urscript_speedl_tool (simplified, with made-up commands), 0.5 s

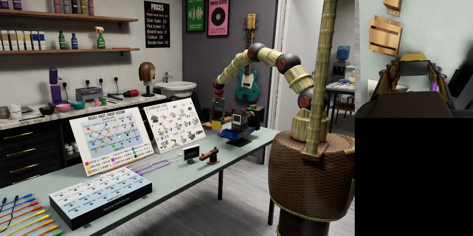R 290 546 1850, 0 100 1, 87 0 -49, 69. Base. Camera 629, 0 27 96, 100 1 0

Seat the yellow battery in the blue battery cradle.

speedl(in_tool([-0.025, 0.018, -0.220, -0.01, 0.01, 0.11]), a=5)
rq_move(142)
set_base([0.000, 0.000, 0.000])
